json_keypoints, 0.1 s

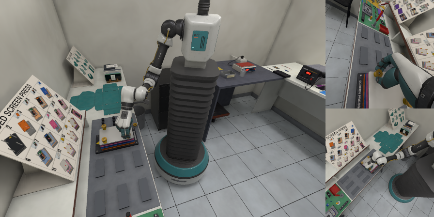R 486 -329 87, 0 0 -100, 100 -1 0, 16, tips 10 32 123, 25 61 125, 6 64 125, -10 41 57, -22 41 52. Base. Camera 1037 -66 702, -79 -11 -60, -16 99 3
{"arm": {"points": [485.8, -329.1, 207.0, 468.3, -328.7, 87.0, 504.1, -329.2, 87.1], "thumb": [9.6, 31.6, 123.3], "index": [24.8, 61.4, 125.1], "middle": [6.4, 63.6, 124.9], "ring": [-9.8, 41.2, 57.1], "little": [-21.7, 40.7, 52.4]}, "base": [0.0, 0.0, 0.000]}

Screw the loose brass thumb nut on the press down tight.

{"arm": {"points": [486.3, -331.2, 206.3, 476.1, -330.6, 86.3, 497.0, -331.3, 86.3], "thumb": [20.6, 58.6, 112.3], "index": [20.8, 46.4, 120.1], "middle": [5.1, 48.5, 119.0], "ring": [-9.9, 41.3, 56.4], "little": [-21.6, 41.4, 51.0]}, "base": [0.1, -0.1, 0.000]}
